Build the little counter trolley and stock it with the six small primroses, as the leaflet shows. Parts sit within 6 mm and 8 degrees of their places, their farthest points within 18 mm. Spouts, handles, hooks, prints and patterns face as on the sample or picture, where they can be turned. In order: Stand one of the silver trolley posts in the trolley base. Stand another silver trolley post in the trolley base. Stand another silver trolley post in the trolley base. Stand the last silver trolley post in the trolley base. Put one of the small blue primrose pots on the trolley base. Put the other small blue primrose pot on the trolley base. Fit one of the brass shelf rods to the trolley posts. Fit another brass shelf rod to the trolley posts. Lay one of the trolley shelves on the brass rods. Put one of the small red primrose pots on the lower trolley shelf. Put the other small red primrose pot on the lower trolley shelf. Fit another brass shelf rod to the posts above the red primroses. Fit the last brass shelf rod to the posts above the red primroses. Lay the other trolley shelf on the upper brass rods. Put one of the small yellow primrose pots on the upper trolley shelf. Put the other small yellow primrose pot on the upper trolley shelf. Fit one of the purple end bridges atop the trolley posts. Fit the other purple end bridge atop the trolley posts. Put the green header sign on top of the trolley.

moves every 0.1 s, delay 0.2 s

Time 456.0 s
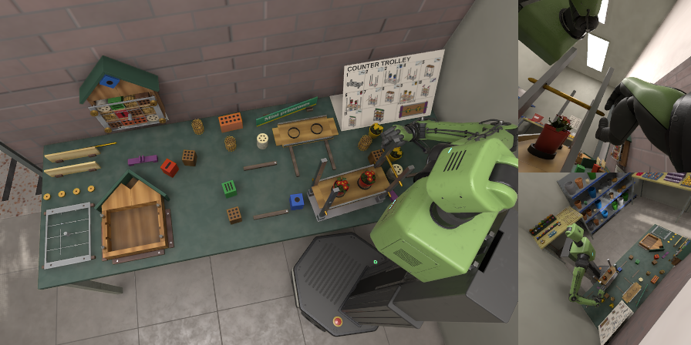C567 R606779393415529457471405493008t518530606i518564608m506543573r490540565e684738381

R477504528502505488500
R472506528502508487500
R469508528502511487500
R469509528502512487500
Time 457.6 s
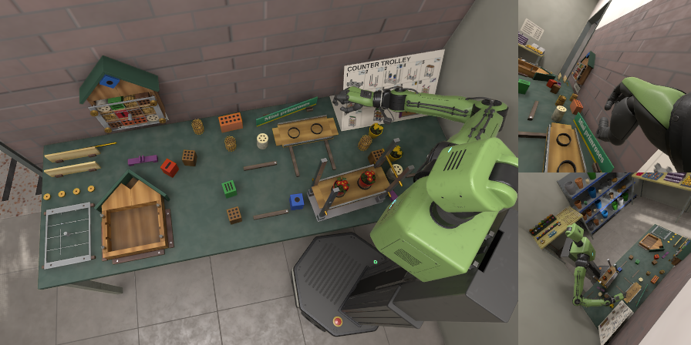C567 R575787443442581513424441529008t518531606i518564608m506543574r490540566e676732396

hold
R500500501
R500500500
hold
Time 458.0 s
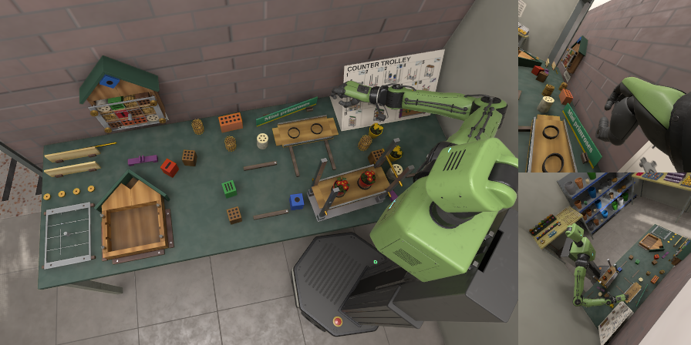C567 R575787448447583519424444534008t518531606i518564608m506543574r490540566e675731397

hold
R499498510501507497500
R501496520503513493500
R503494523503516492500
R505493522503516492500
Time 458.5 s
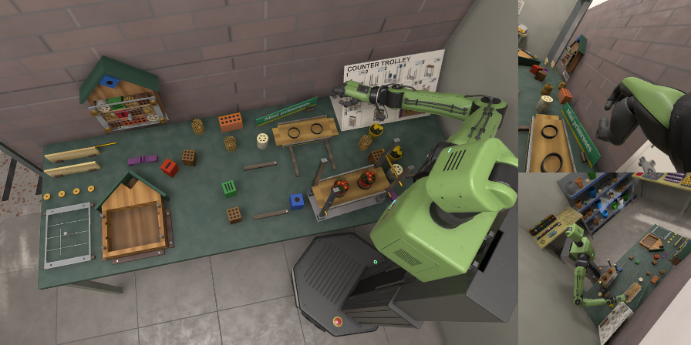C567 R575786451451584523425446538008t518531606i518564608m506543574r490540566e674731398

R507492521504516492500
R509491519504516492500
R511490517504517493500
R513489516504517493500
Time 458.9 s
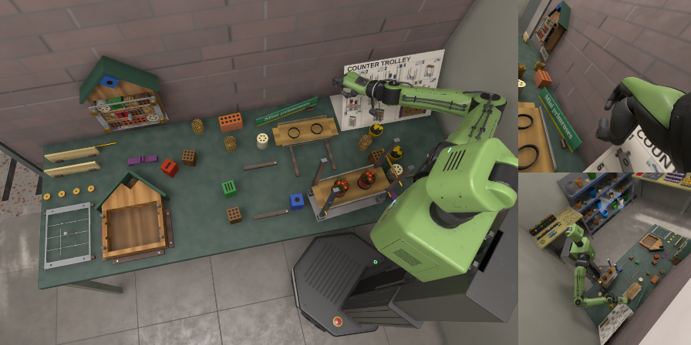C567 R578784459466587535429452551008t518531606i518564608m506543574r490540566e674729399

R515488514504516493500
R517487513504516492500
R518485511504516492500
R519484509504516492500
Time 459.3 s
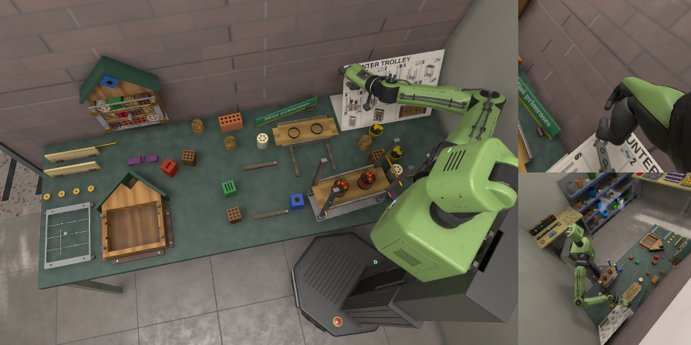C567 R584779467486588545438456565008t518531606i518564608m506543574r490540566e672728401

R521483507504517492500
R522483505504517492500
R524482503504516492500
R525481500504516493500
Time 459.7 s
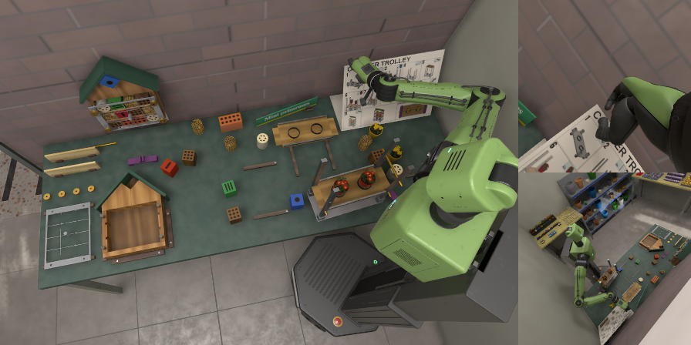C567 R594773471507585552450458576008t518531606i518564608m506543574r490540566e671726403

R526479497504516493500
R527479496505516492500
R527479494505516492500
R527479491504516492500
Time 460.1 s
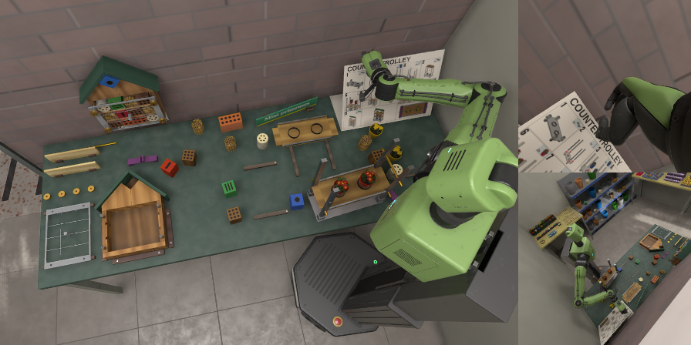C567 R606764470531580552467458584008t518531606i518564608m506543574r490540566e671721405

R526479489504516492500
R525479488504514493500
R521482489504512493500
R517486490503510494500
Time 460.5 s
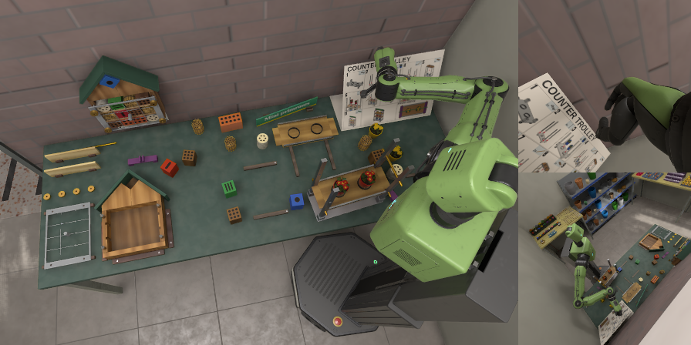C567 R617756467549573548480456588008t518531606i518564608m506543574r490540566e670719406

R512490492502507496500
R507493495501505498500
R504497498
hold
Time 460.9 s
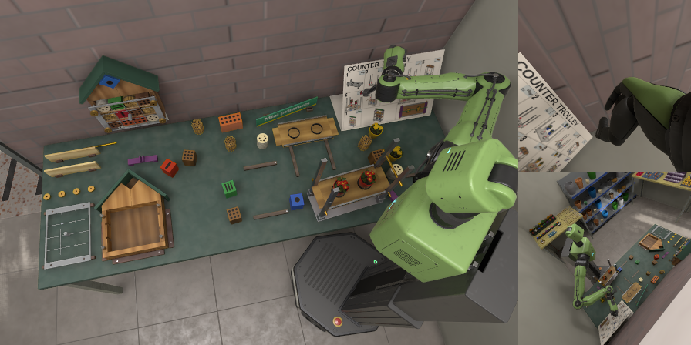C567 R625749462562566543490453588008t518531606i518564608m506543574r490540566e670716408

hold
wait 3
Rt500497505i498504506
Rt500486514i497516515
Rt501474518i497532516
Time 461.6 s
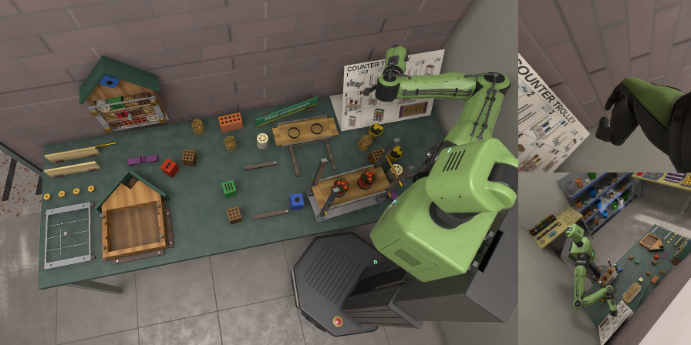C567 R625748462563566542491453588008t518531606i518564608m506543574r490540566e670716408

Rt499465511i499534507m500500501
Rt499471503i501522500
Rt497484498i501510498
hold
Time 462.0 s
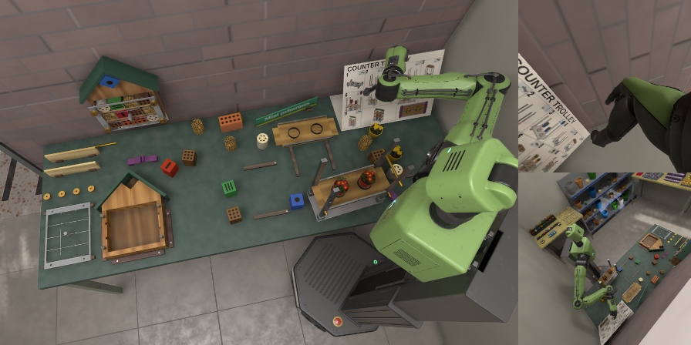C567 R625748462563566542491453588050t518504625i514596626m506543574r490540566e670716408

hold
Rt500508501i500496501
Rt500517502i500488502
Rt500516501i500489501
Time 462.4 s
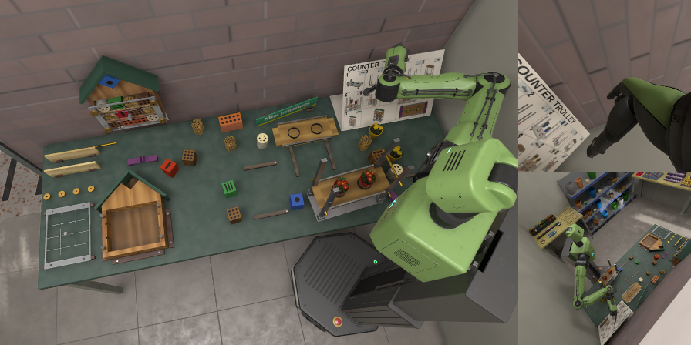C567 R625748462563566542491453588071t515489623i515606624m506543575r490540566e670716408

Rt500512500i500486500
Rt500511500i500488500
Rt500514500i500487500
Rt500514500i500487500
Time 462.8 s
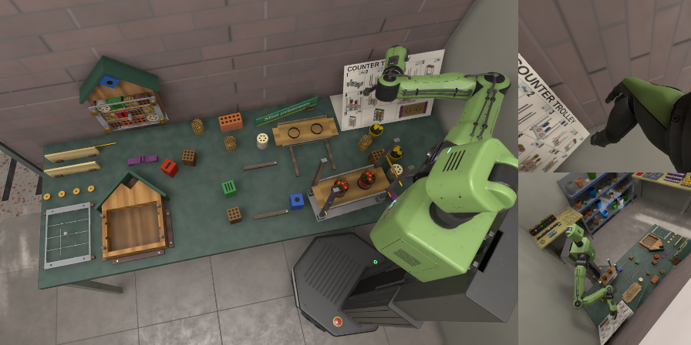C567 R625748462563566542491453588044t515507624i515589625m506543575r490540566e670716408

Rt500510500i500488500
Rt500508500i500488500
R500499499t500509500i500488500
Rt500510500i500489500
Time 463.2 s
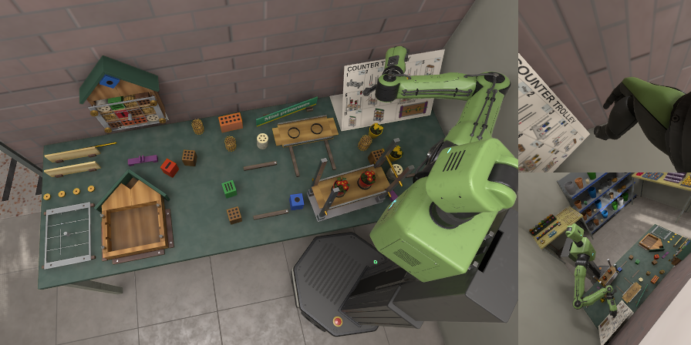C567 R625748462563566542491453588021t515522625i515573625m506543574r490540566e670716408

Rt501509498i501491498m500500499r500500499
Rt500501500i500497500m500501500r499500500
Rt500507498i501493498m500500499r500500499
R501500500t499500501i499500501m500500501r500500501
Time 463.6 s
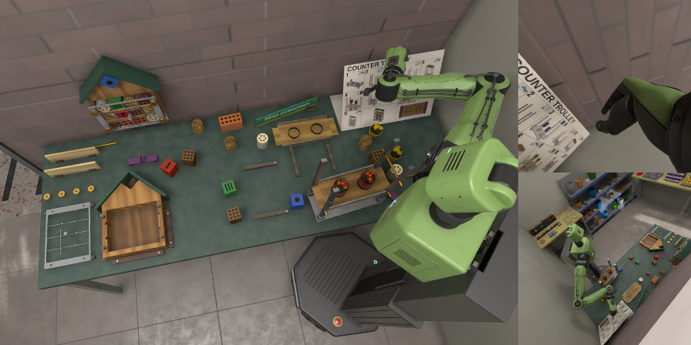C567 R625748462563566542491453588005t515532624i516561625m506543574r490540566e670716408

R501502500t500510497i501491497m500500499r500500499
R501502500t502521492i503480492m500500497r500500497
Rt500497501i499504501m500501500r500500501
R500500500m500500501r500500502
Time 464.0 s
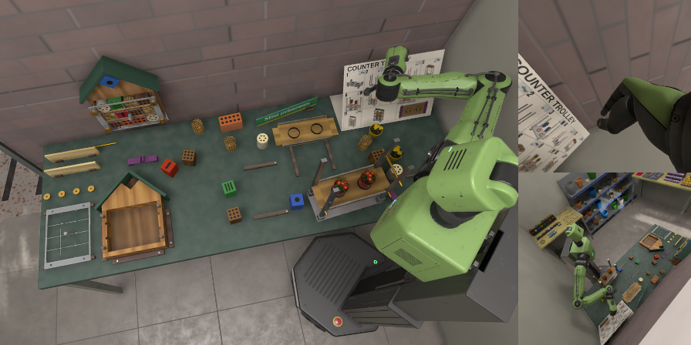C567 R626748462562566542491453588000t515536624i516557624m506543574r490540566e670715407

Rm500500502
hold
B499500502
B498500509
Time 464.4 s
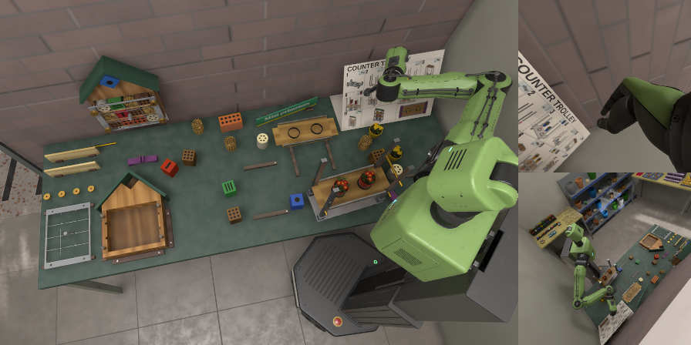C567 R626749462563566542491453588002t515534624i516560625m506544574r490540566e670715407

B495500520
B492500532
B490500541
R499499499 B488499550
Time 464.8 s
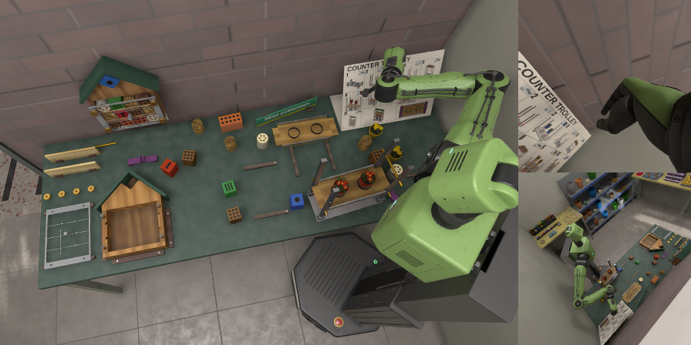C567 R621749462561566544488453587003t515534625i516560625m506544574r490540566e666715409

B485499558
B483499565
B482499570
B481499575
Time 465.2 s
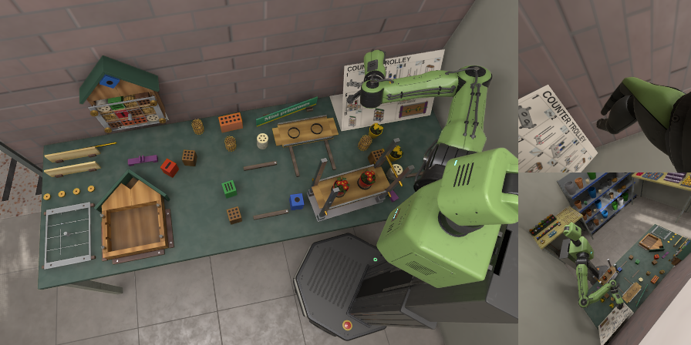C567 R599749458553566553474453584003t515534625i516560625m506544574r490540566e651715414

R499500500 B480498579
B480498581
B480498580
B480498578
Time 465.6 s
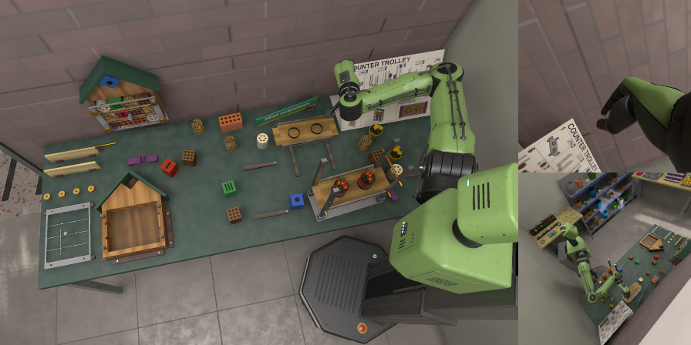C567 R569749447540566564456453576003t515534625i516560625m506544574r490540566e629715416

B480498577
B481498573
B483499568
B485499562
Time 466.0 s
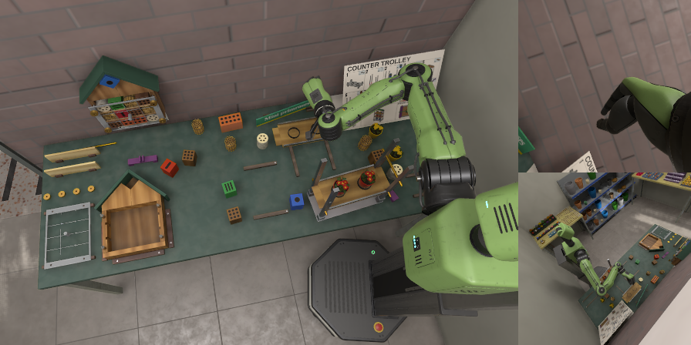C567 R545749432526566571441453565003t515534625i516560625m506544574r490540566e613715414

B486499555
B488499547
B491499537
B493499528
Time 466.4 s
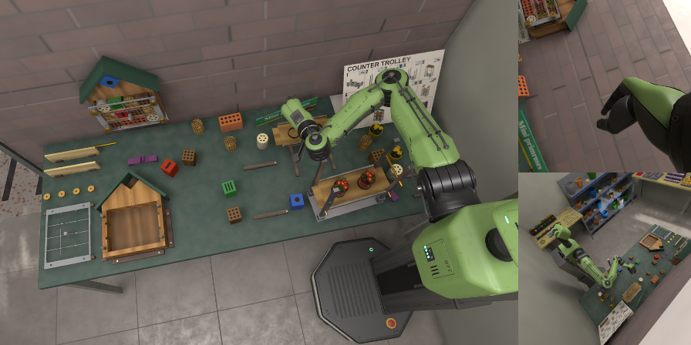C567 R525749412510566574428453552003t515534625i516560625m506544574r490540566e594715408

R500501500 B496499518
hold
B503499501
B508499499
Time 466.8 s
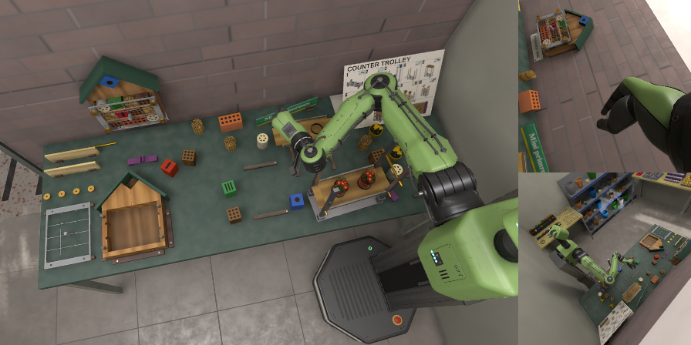C567 R519749404505566575425453546003t515534625i516560625m506544574r490540566e589715406

B515499499
R498500499500501500500 B522499500
B528500501
B533500502
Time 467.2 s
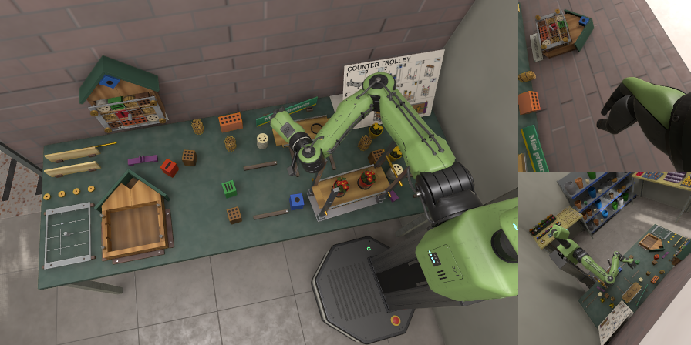C567 R517749404506566575426453547003t515534625i516560625m506544574r490540566e585715405

B538500500
B544500498
B549500497
B553500496
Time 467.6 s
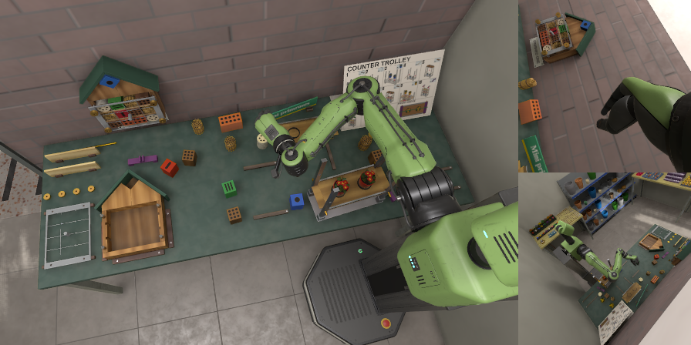C567 R503749402507566575426453549003t515534625i516560625m506544574r490540566e570715401

B557500495
B561500495
B565500494
B568500493
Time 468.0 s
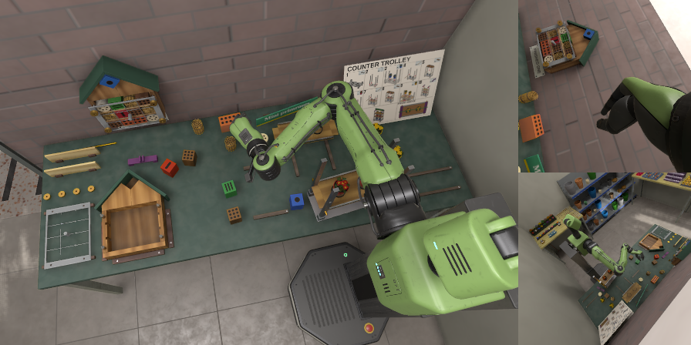C567 R482749398508566574427453550003t515534625i516560625m506544574r490540566e549715397

B570500493
B572500492
B574500491
B575499491
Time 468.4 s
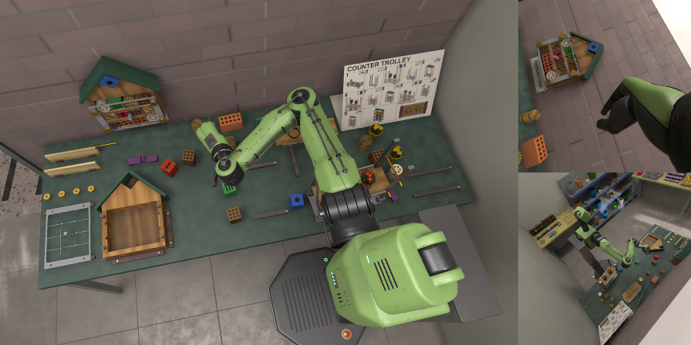C567 R455749394509566574428453551003t515534625i516560625m506544574r490540566e522715391

B574499491
B574500492
R501500500 B574500493
B572500491
